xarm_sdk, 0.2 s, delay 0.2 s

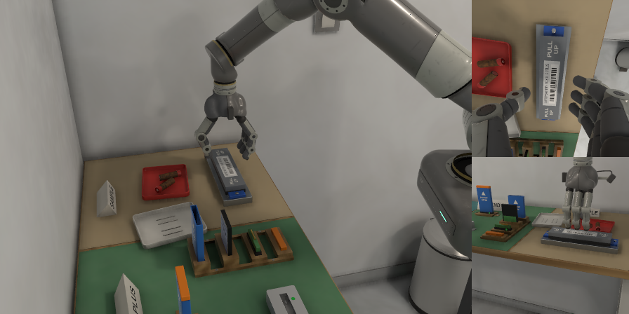R 594 -351 99, 0 0 -100, -96 -28 0, 78, tips 0 -51 176, 30 50 178, 0 50 178, -30 50 178. Camera 527 795 715, 3 -87 -49, -100 -3 -1
arm.set_servo_cartesian([593.5, -350.8, 98.8, -179.8, -0.1, -73.8])
arm.set_gripper_position(435)
arm.move_thumb(0.0, -50.9, 175.5)
arm.move_index(30.3, 50.5, 178.1)
arm.move_middle(0.0, 50.4, 177.9)
arm.move_ring(-30.3, 50.2, 178.4)

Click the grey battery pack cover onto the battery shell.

arm.set_servo_cartesian([593.5, -349.9, 160.9, -179.9, 0.1, -73.8])
arm.set_gripper_position(473)
arm.move_thumb(0.0, -55.0, 175.4)
arm.move_index(30.3, 53.4, 178.0)
arm.move_middle(0.0, 53.3, 177.8)
arm.move_ring(-30.3, 53.2, 178.2)
